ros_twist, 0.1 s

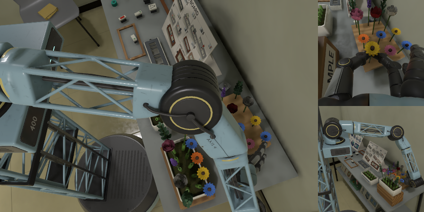R 701 -7 123, -1 83 -55, 100 4 4, 0, tips 0 -13 176, 30 111 168, 0 11 178, -30 111 168. Camera 568 -251 1094, -16 42 -90, 99 4 -16

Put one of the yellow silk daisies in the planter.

twist: {linear: {x: -0.001, y: -0.002, z: 0.102}, angular: {x: 0.00, y: 0.00, z: 0.00}}
gripper: {position: 0.000}
thumb: {thumb_x: 0.000, thumb_y: 0.000, thumb_z: 0.000}
index: {index_x: 0.000, index_y: -0.020, index_z: 0.013}
middle: {middle_x: 0.000, middle_y: 0.000, middle_z: 0.000}
ring: {ring_x: 0.000, ring_y: -0.020, ring_z: 0.013}
